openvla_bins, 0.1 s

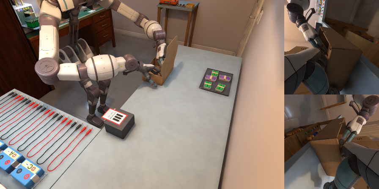R 107 -91 1178, 63 75 21, 47 -58 66, 60, tips 21 18 153, 29 99 155, 6 99 155. L 204 -218 1316, 63 75 21, 48 -58 66, 61, tips 21 -17 153, 30 -99 155, 6 -99 154. Base. Camera 1582, -1 -75 -66

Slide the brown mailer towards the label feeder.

128 128 128 128 128 128 129 128 128 128 128 128 128 128 128 128 128 128 128 128 128 128 130 128 128 128 128 128 128 128 128 128 130 124 128
